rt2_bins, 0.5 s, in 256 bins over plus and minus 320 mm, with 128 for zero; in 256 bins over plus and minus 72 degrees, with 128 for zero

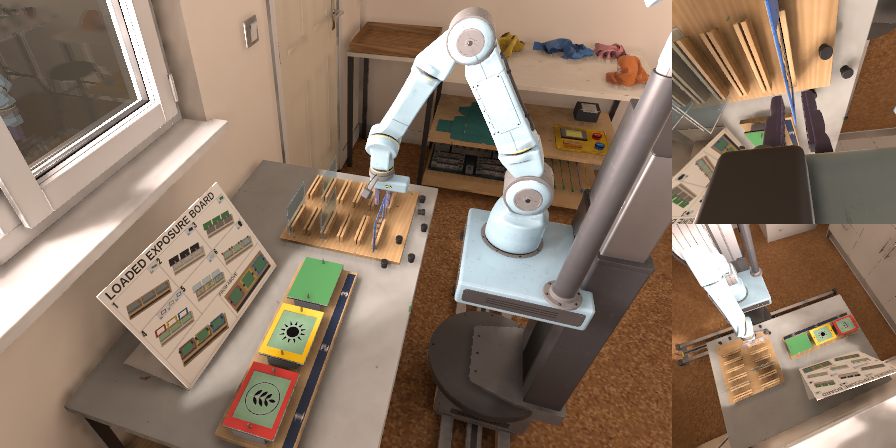R 438 13 884, 1 0 -100, -100 -2 -1, 18. Base. Camera 238 1016 1665, 24 -72 -65, -95 -31 -1

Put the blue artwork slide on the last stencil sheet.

0 128 128 126 128 128 128 191 128 128 128
